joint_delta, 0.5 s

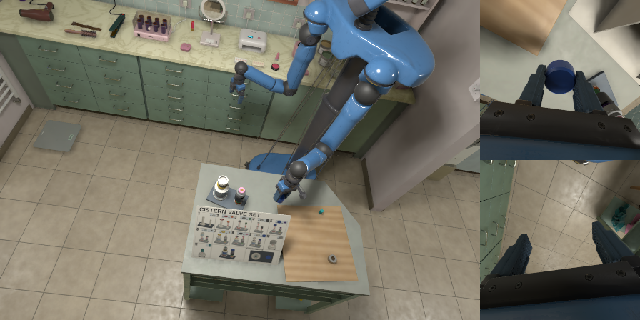R joints 34 -6 118 0 -112 -34, 335 -389 935, 0 0 -100, 0 100 0, 94. L joints 16 14 108 -1 -112 -112, 510 344 1007, 16 6 -99, 98 -9 16, 43. Torso joints 772. Base. Camera 1170 714 2287, -38 -41 -83, -86 49 15

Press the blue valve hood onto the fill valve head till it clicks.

L391635364505502598490 B500500500
